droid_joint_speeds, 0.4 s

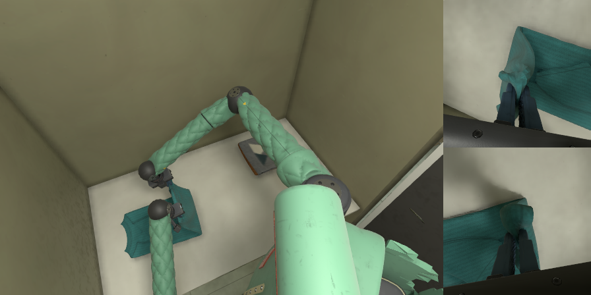R joints 85 41 -113 99 -103 83 102, 741 -274 230, -8 -31 -95, -63 -72 30, 8. L joints 25 8 -46 108 39 -101 20, 601 -155 229, -3 -35 -94, 62 73 -29, 7. Torso joints 929. Base. Camera 154 183 1404, 31 -53 -79, -88 -48 -2

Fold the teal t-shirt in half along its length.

[-0.10, -0.41, 0.02, -0.50, 0.13, 0.08, -0.09, 0.96, 0.01, 0.14, 0.20, -0.20, 0.23, 0.13, -0.27, 0.95, -0.003, -0.001, -0.001, -0.004]
